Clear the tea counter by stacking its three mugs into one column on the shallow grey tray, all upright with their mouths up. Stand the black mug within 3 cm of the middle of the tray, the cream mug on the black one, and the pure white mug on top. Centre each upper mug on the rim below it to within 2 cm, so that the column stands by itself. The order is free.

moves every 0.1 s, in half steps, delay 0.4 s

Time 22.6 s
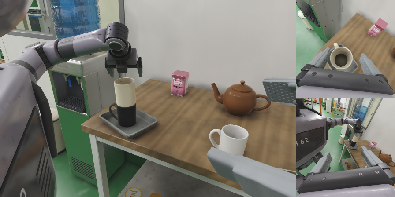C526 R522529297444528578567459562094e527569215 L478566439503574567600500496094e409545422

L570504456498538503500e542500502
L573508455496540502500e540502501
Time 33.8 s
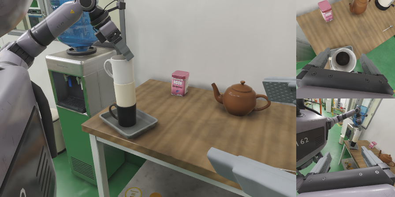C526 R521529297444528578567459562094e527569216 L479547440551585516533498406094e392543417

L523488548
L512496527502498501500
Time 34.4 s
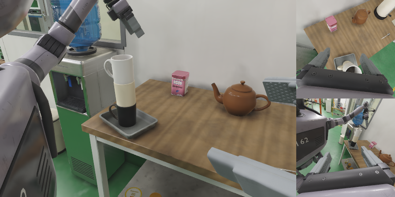C526 R522529297444528578567459562094e527569215 L488533459551585515532497405094e417539423

hold
hold
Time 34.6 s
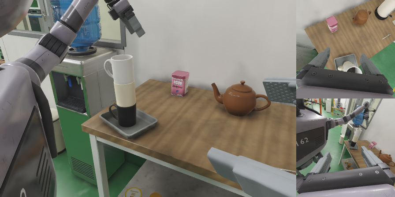C526 R522529297444528578567459562094e527569215 L488533459550585516533498406094e419539423

hold
hold
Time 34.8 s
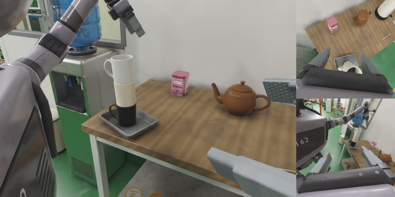C526 R522529297444528578567459562094e527569215 L488533459550585516533498406094e418539423

hold
hold
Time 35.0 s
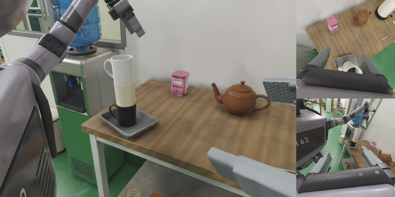C526 R522529297444528578567459562094e527569216 L488533459550585516533498406094e418539423

hold
hold
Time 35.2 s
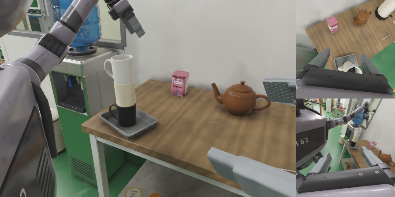C526 R522529297444528578567459562094e527569216 L488533459550585516533498406094e418539423

done
